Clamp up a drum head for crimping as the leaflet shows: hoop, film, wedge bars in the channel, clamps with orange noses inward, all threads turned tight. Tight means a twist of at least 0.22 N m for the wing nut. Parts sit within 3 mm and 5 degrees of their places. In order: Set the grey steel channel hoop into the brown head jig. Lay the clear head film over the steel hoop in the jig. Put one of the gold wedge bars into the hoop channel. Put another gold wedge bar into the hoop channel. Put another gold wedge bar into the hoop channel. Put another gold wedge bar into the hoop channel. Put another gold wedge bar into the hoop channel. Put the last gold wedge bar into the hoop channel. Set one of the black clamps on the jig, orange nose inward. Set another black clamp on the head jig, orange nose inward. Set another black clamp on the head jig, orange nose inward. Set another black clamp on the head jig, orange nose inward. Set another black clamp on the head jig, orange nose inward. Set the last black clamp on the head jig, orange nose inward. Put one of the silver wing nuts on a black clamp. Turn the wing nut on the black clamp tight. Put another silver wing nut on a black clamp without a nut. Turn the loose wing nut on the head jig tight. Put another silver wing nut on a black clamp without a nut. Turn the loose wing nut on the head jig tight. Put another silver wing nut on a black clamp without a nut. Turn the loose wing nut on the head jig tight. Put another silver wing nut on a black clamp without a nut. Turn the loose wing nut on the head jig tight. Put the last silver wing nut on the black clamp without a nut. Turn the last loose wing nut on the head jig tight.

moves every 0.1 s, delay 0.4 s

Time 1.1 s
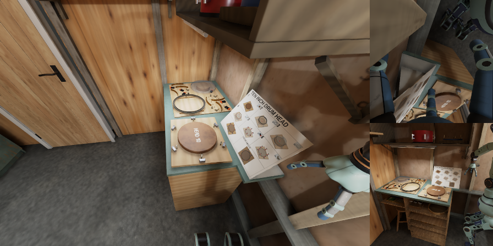C543 R610604287500600500400500500142t500418647i571541647m429541647e547510235 E500544

hold
E508501
E530504
E561507
E594511
E622514
E641517
E648518
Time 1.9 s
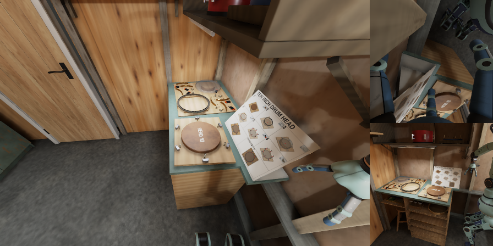C544 R613604279501600500400500507142t500418647i571541647m429541647e547509232 E504544

E644517
E629515
E604512
E570509
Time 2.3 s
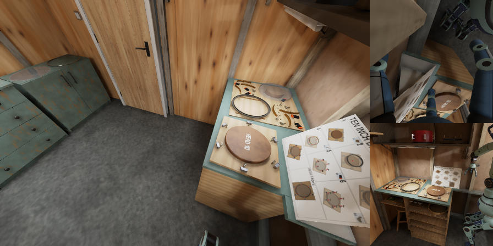C548 R622602209501600500422500562142t500418647i571541647m429541647e541508208 E539548

hold
hold
hold
hold
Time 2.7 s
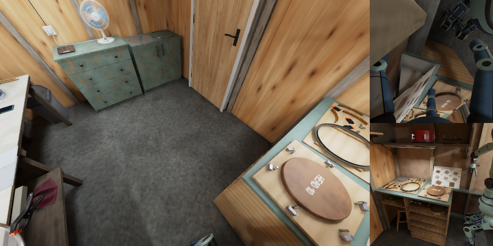C551 R598601157501600500461500592142t500418647i571541647m429541647e525507194 E567552

hold
hold
hold
B500501500
B499505500
